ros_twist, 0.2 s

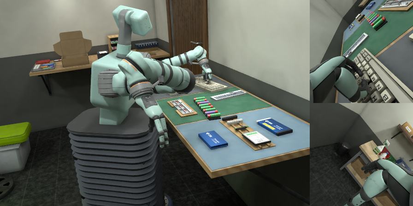R 379 -590 1053, 0 0 -100, 60 -80 0, 81, tips 13 -10 103, 18 89 104, 3 90 105. L 413 545 857, 0 0 -100, -66 75 0, 5, tips 15 -26 91, 16 -49 92, 5 -37 56. Base. Camera 582 -1276 1413, -26 90 -35, 96 25 -9

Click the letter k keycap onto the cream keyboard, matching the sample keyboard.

right_twist: {linear: {x: 0.000, y: 0.000, z: 0.000}, angular: {x: 0.00, y: 0.00, z: 0.00}}
right_gripper: {position: 0.081}
right_thumb: {thumb_x: 0.000, thumb_y: 0.000, thumb_z: 0.000}
right_index: {index_x: 0.000, index_y: 0.000, index_z: 0.000}
right_middle: {middle_x: 0.000, middle_y: 0.000, middle_z: 0.000}
left_twist: {linear: {x: 0.007, y: -0.002, z: -0.025}, angular: {x: 0.00, y: 0.00, z: 0.00}}
left_gripper: {position: 0.000}
left_thumb: {thumb_x: 0.000, thumb_y: 0.000, thumb_z: 0.000}
left_index: {index_x: 0.000, index_y: 0.000, index_z: 0.000}
left_middle: {middle_x: 0.000, middle_y: 0.000, middle_z: 0.000}
cmd_vel: {linear: {x: 0.000, y: 0.000}, angular: {z: 0.00}}
